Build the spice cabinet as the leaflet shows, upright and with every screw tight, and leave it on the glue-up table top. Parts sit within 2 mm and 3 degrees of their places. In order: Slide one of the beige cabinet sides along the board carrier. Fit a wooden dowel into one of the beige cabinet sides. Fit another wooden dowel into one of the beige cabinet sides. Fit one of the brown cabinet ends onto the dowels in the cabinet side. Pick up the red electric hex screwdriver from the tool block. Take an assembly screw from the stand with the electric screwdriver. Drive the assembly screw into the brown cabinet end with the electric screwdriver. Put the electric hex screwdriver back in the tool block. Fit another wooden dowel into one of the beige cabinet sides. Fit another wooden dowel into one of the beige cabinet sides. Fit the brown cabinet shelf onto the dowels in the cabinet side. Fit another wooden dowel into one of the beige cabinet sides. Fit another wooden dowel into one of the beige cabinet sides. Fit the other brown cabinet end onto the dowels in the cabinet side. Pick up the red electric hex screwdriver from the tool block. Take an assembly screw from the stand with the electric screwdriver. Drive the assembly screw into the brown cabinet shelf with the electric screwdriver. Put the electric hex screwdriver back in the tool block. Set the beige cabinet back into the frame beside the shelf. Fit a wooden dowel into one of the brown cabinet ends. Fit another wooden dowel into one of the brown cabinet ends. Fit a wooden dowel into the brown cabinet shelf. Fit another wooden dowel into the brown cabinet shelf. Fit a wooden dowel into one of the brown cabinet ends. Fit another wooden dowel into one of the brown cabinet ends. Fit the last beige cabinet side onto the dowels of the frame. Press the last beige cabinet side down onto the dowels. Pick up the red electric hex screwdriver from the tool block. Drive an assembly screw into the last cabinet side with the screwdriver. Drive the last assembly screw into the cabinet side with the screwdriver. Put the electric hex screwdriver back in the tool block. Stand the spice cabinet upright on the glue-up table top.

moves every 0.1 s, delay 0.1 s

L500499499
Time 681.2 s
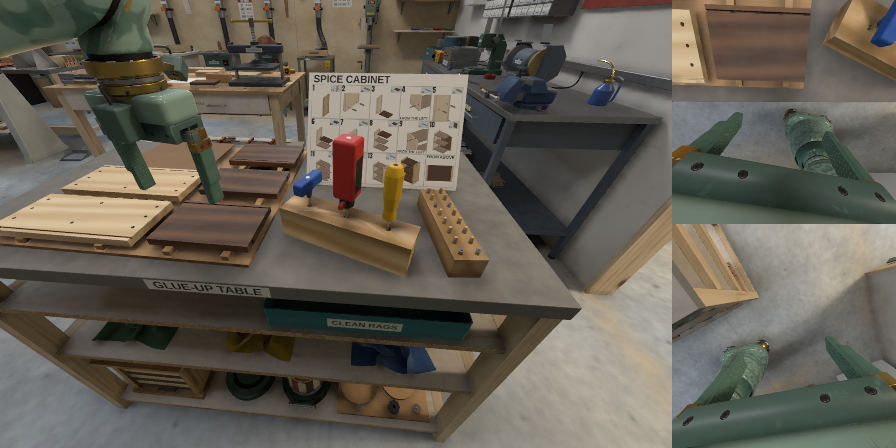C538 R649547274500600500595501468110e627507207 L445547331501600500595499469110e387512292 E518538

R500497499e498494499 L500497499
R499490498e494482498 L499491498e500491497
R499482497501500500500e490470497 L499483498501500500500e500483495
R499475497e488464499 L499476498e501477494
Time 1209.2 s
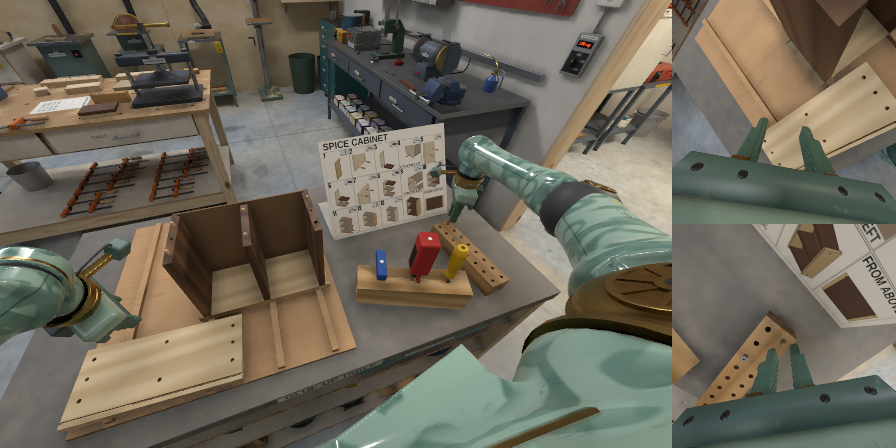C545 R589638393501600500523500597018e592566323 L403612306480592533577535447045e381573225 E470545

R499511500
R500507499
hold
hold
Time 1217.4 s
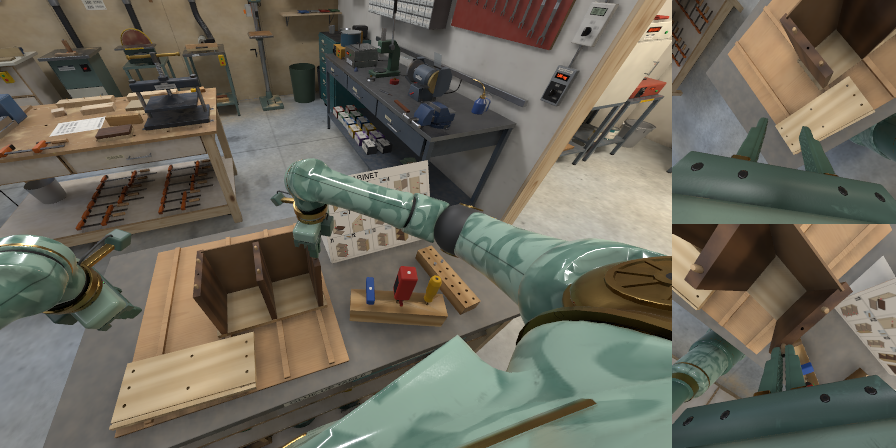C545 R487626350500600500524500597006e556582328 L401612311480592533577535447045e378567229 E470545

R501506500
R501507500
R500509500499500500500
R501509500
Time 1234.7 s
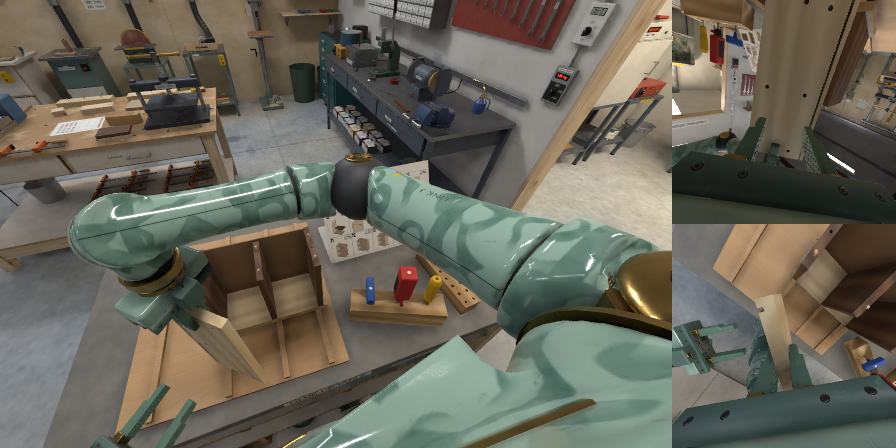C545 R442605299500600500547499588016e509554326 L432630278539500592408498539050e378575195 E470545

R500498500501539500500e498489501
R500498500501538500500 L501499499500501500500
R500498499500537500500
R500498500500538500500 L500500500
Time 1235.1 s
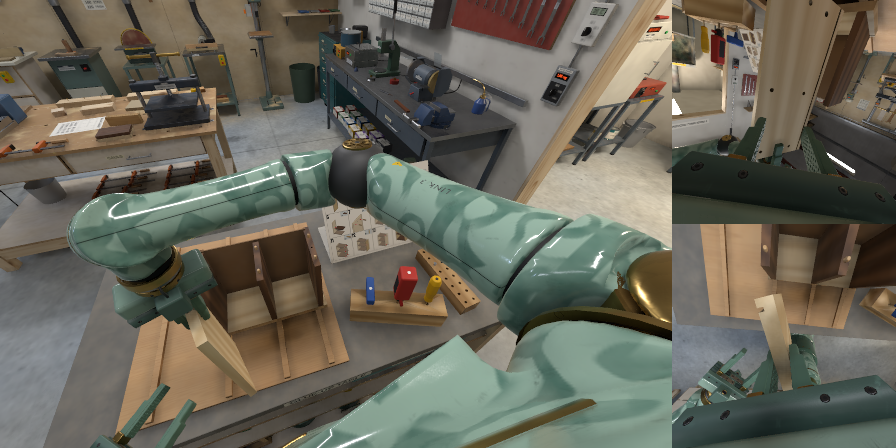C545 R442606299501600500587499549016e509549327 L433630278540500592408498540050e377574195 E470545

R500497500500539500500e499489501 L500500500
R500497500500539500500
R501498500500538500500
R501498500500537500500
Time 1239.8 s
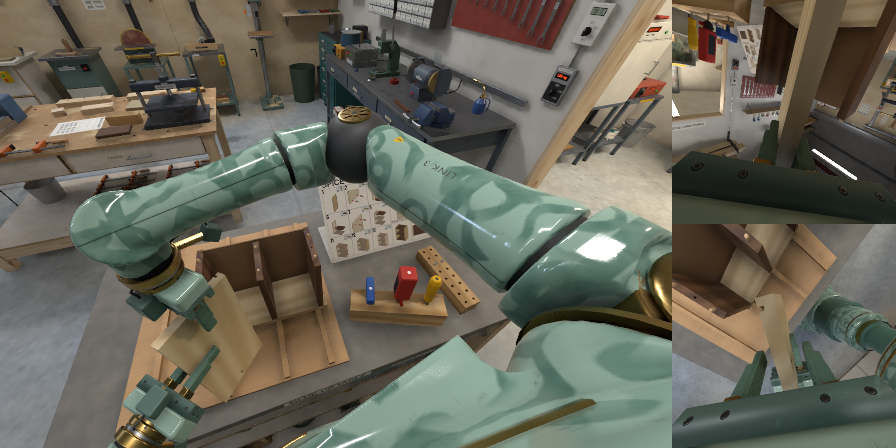C545 R441603299501600500592499460050e508538327 L440628298540501592408500540016e380580209 E470545

R506465508501491500500e509466503
R513473518503482500500e514480507
R519486526505474499460
R522493531505470499460
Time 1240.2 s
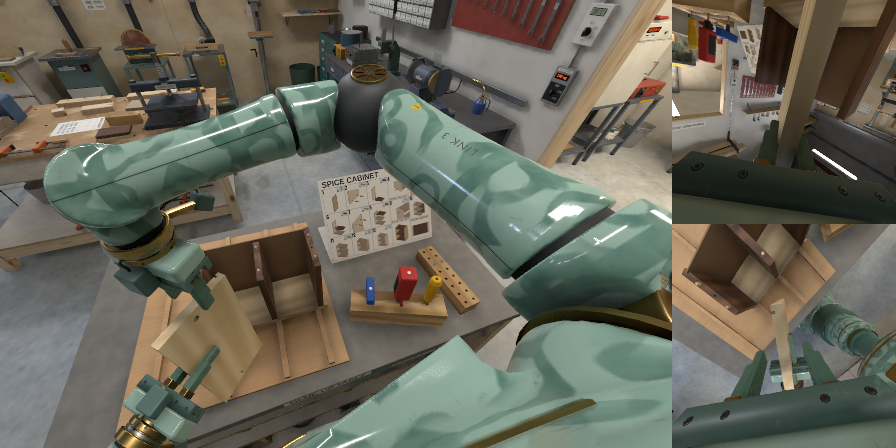C545 R445592305501600503598500478047e514530331 L440629298540501592408500540016e380580209 E470545

R522494532505469499468
R522495532506469499500
R522497531506469498500 L501498500501500499500
R522501530506469498500e527514512 L504495501500498494500
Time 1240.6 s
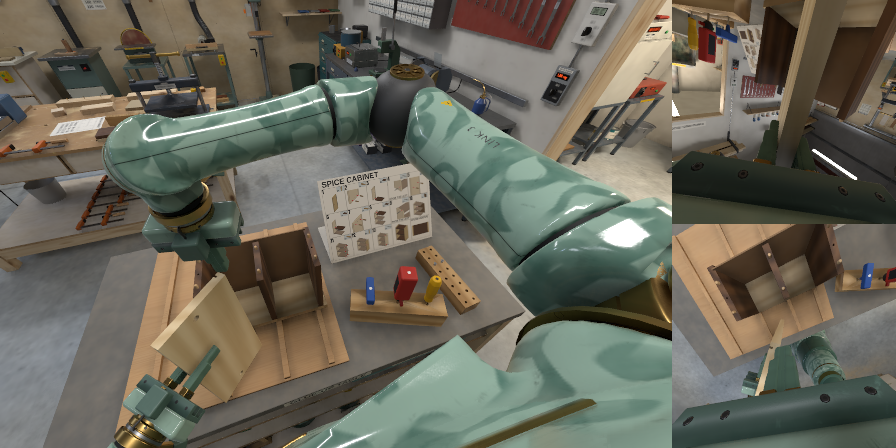C545 R454589318499599511597499523000e526532336 L440628298540501592408500540016e380580209 E470545

R522504531506469497500e529520510 L507490503499495488500
R522507531506469496500 L511485506498492480500
R522511530506470496500 L513481507498490474500
R522515531506469496500 L514479508498489472500
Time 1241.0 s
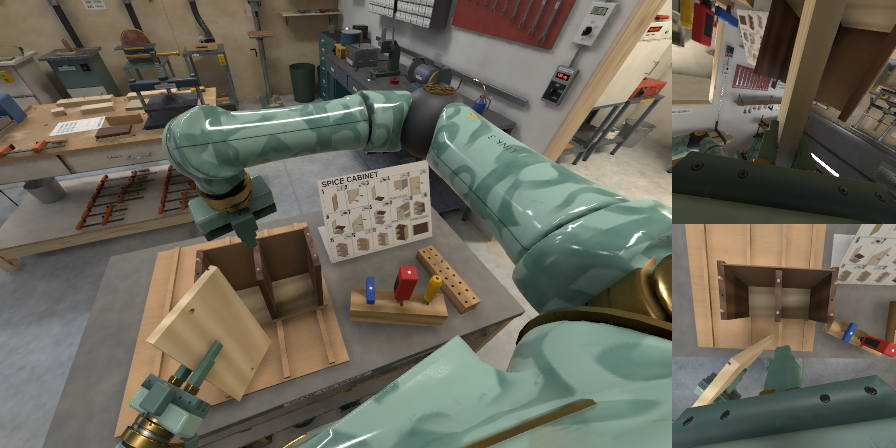C545 R462591330497598517580492559000e535538339 L443625299534497594407516534016e382583208 E470545

R522518531507469495500 L514480507498488472500
R522521531507470494500 L515481507498488471500
R521523530508470494500 L515481508497489471500e522521502
R521524530508470494500 L513482509498490472500e524520504
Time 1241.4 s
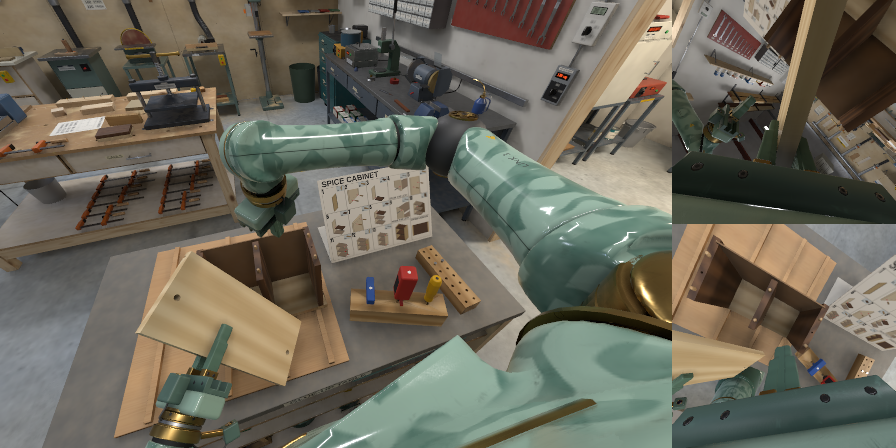C545 R471598343494597524546481587000e547548340 L449617303514491599418554516016e390592207 E470545

R520523529507471494500 L512484510498489472500e526522504
R517520524506476495500 L509487515498489471500
R513514517505482497500 L506490522499489471500
R506506509503490499500 L500496531500490473500
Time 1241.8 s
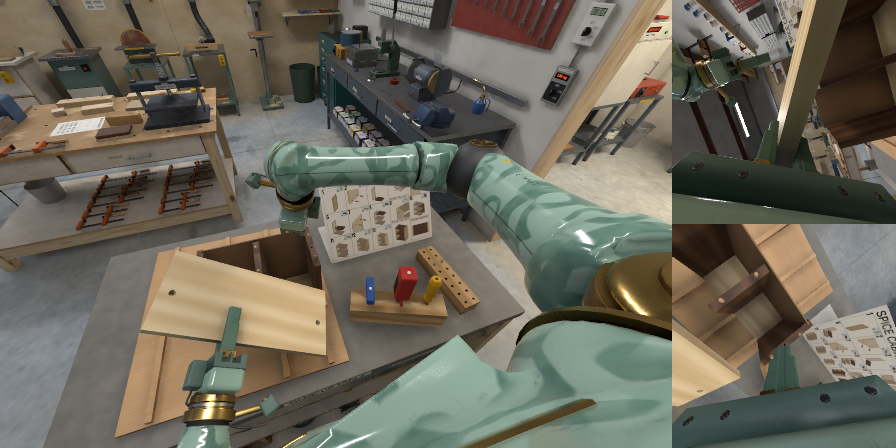C545 R480609356490594531503469595000e559559338 L454611309491495599451587500016e405605211 E470545

L494502539501490474500
L488507544502492479500
L484512546502494483500e518501530
L481515547503495488500e512497532
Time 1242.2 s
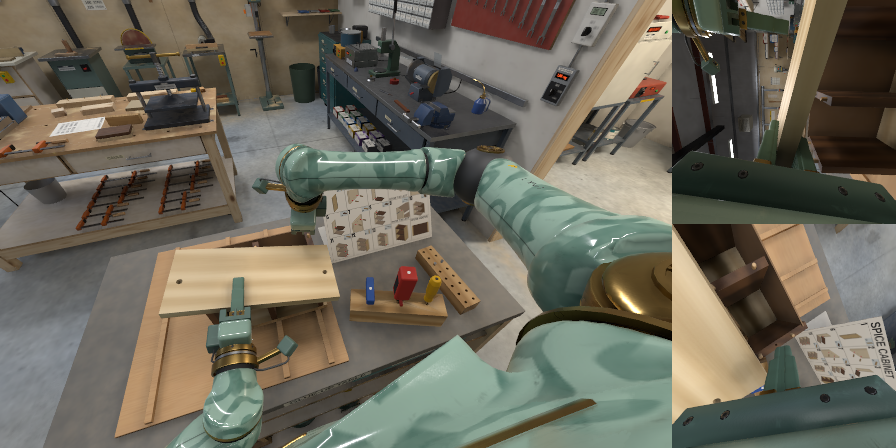C545 R481610358489594532498467594000e560559337 L451613326476500597484599496016e416609221 E470545

L481515546503496491500e512495532
L484513536502498494500e510495526
L488509526502499495500e507494519
L494503512e503497510
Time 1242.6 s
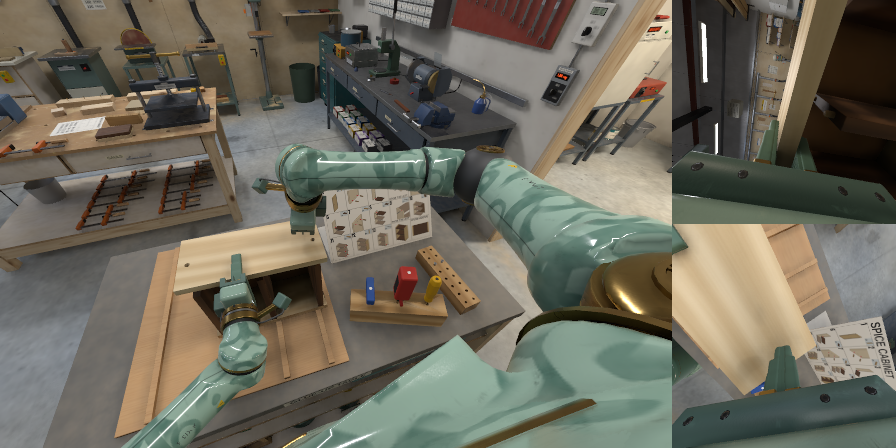C545 R481610358489594532498467594000e560559337 L443620343470501595497600498016e421607232 E470545

L498499503e501499504
Le499500501
L500498500501500500500
hold
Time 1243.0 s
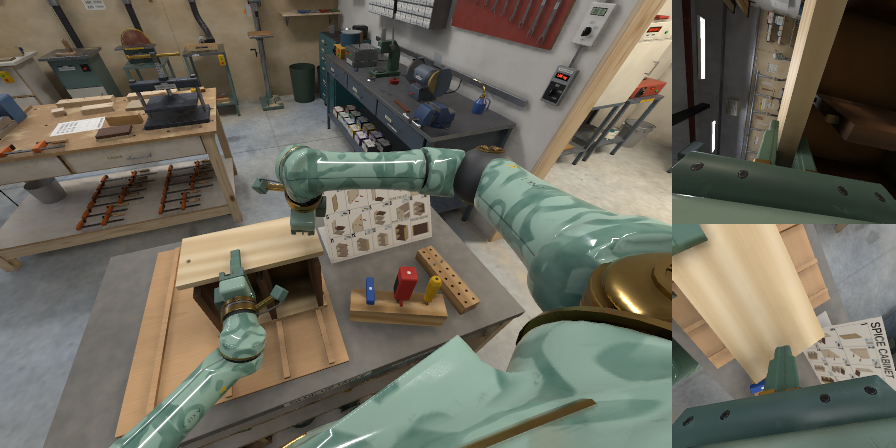C545 R481610358489594532498467594000e560559337 L442620345470501595499600499016e421607233 E470545

hold
L500498499502500500500
hold
hold
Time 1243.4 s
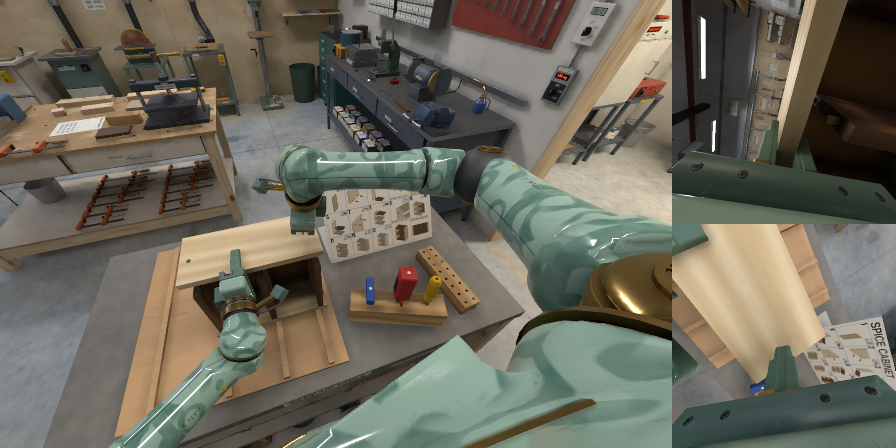C545 R481610358489594532498467594000e560559337 L442620346470500595499600500016e421607233 E470545

hold
L501500499
L501502499
L501504499
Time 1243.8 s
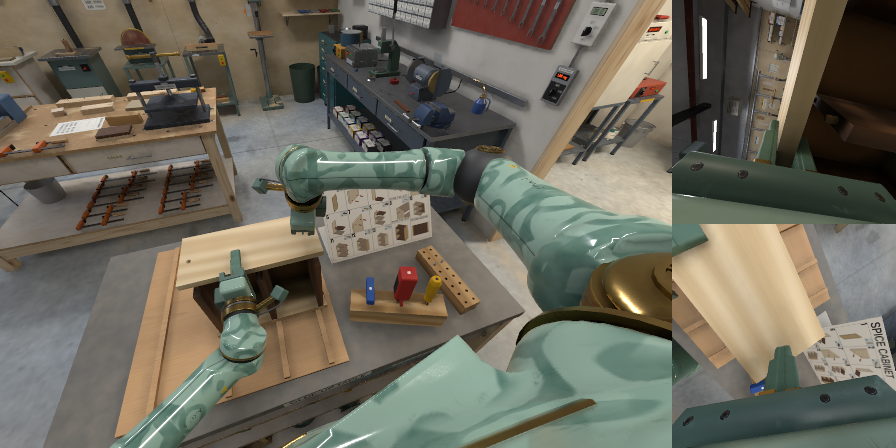C545 R481610358489594532498467594000e560559337 L442621345470500595498600500016e422607233 E470545

L501504499
L502504499500500500500
L502504499
L501504499
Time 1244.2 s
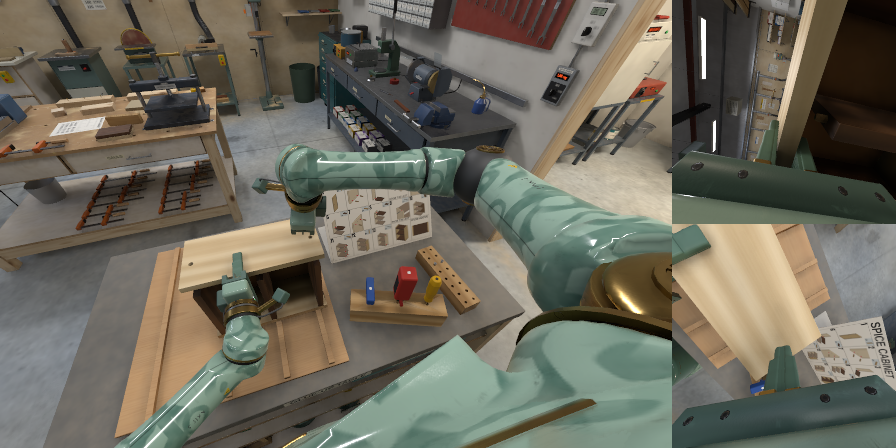C545 R481610358489594532498467594000e560559337 L443623345470500595498600499016e422607233 E470545

L501504499
L501504499
L501504499
L501504499
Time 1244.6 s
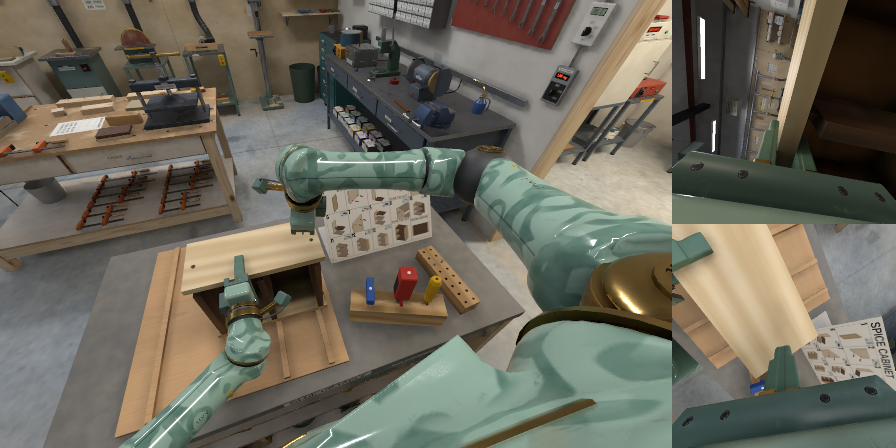C545 R481610358489594532498467594000e560559337 L443626345470500595498600499016e424607233 E470545

L500505500500499499500
L500504500
L501504499
L501507499
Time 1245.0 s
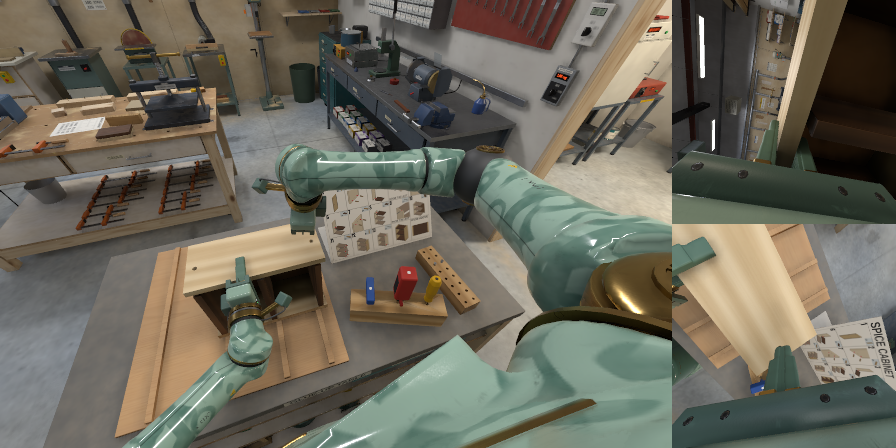C545 R481610358489594532498467594000e560559338 L443627346469500595498600499016e425607234 E470545

L501508499
L500499500500500500500
hold
hold
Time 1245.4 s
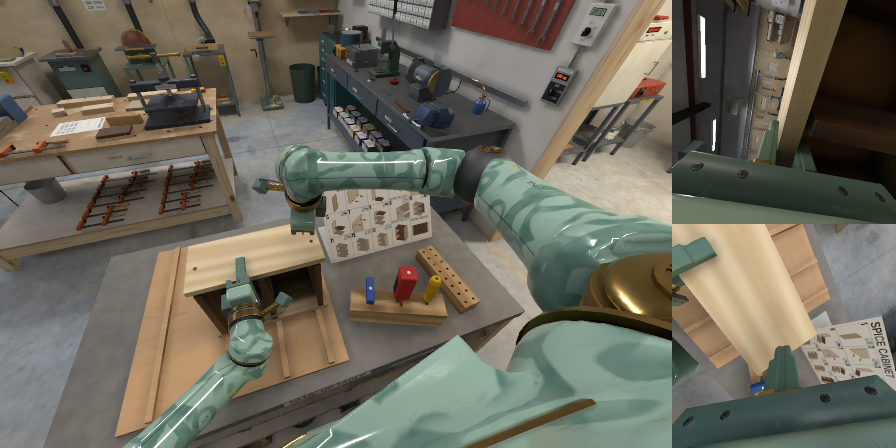C545 R481610358489594532498467594000e560559337 L443627345469500595498600499016e425608233 E470545

hold
hold
hold
L501499499499500500524
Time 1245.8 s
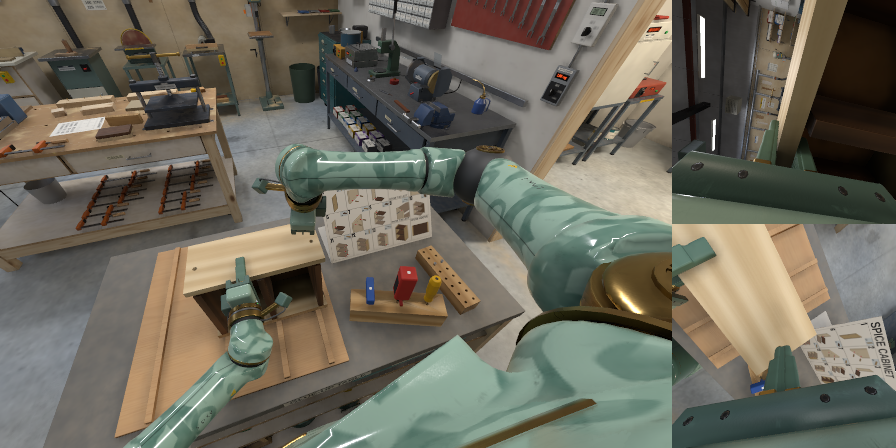C545 R481610358489594532498467594000e560559337 L443628345469500595498600499016e425608233 E470545

hold
hold
hold
R500503500 L500501498
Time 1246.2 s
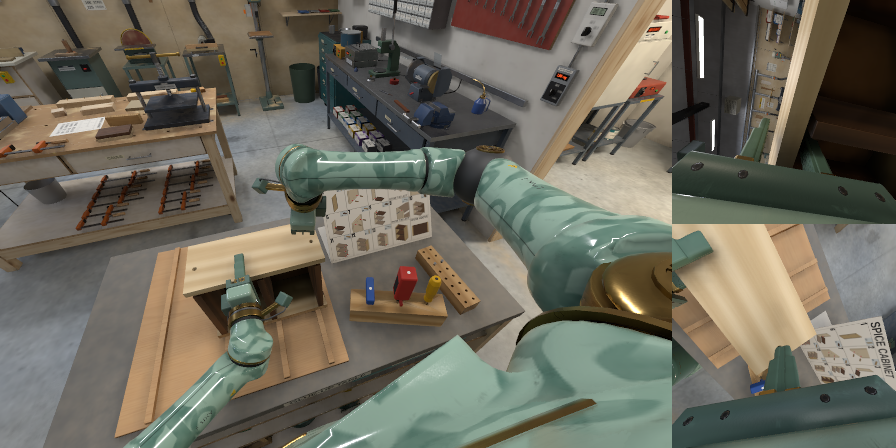C545 R481610358489594532498467594000e560559338 L443627345469501595498600499040e425608233 E470545

R500520502 L502501492
R501534503500499499500 L505500484
R501527501 L508500475501500500500
R501510500 L510500468500500500500
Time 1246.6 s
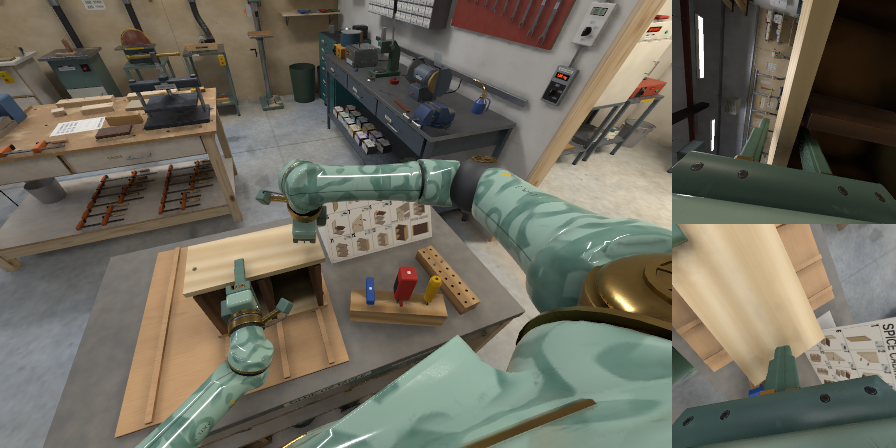C545 R481620359490594532497467594000e560564336 L445628339469501595499600499040e424609228 E470545

L508496465496500498500
L504490468492499495500
L498482477485498491500e492501482
L493475484478497487460e494499493
